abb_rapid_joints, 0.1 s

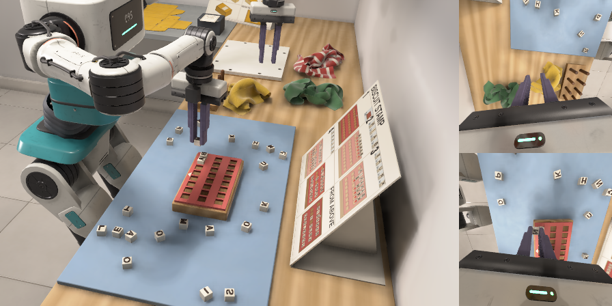R joints 95 39 -92 120 -86 89 1, 372 -127 95, 0 0 -100, 98 -18 0, 17. L joints 114 40 -103 88 -72 94 -31, 502 226 201, 0 0 -100, -97 -23 0, 27. Torso joints 292. Base. Camera 602 -1035 664, -13 83 -55, 98 19 5
T_ROB_R: MoveAbsJ [95.1,38.8,-92.2,119.6,-86.2,88.8,0.9], vmax, fine, tool0;
T_ROB_R: g_MoveTo 16.9;
T_ROB_L: MoveAbsJ [113.9,40.4,-102.6,87.5,-72.1,93.9,-31.2], vmax, fine, tool0;
T_ROB_L: g_MoveTo 27.1;
Set_torso [291.9];
Set_base [0.0,0.0,0.0];

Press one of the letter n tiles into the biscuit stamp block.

T_ROB_R: MoveAbsJ [94.8,44.8,-92.1,119.3,-86.3,89.8,-10.8], vmax, fine, tool0;
T_ROB_R: g_MoveTo 0.1;
Set_base [0.1,0.1,0.0];
